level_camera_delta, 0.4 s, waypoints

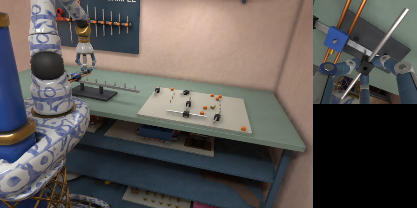R -364 358 1194, 0 100 -1, 95 0 -31, 25, tips 0 -17 146, 20 11 146, -18 10 147. Base. Camera 500, 2 41 91, 100 -6 0

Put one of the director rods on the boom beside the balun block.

R500510503500498500485t500510495i482493492m519493491
